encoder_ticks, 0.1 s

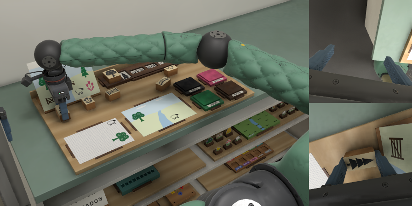R joints 94 -16 -88 59 93 -92 -18, 746 427 40, 0 0 -100, 100 7 0, 59. L joints -56 89 76 113 97 -109 22, 553 646 149, 0 0 -100, 0 -100 0, 110. Torso joints 447. Base. Camera -177 513 719, 73 -33 -60, -42 -91 -1
3120,1863,1041,2722,3103,1005,1842,59,1413,3056,2911,3328,3148,813,2302,110,447,0,0,2048

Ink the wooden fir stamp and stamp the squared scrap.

3121,1862,1043,2721,3105,1002,1842,49,1413,3056,2911,3328,3148,813,2302,110,447,0,0,2048
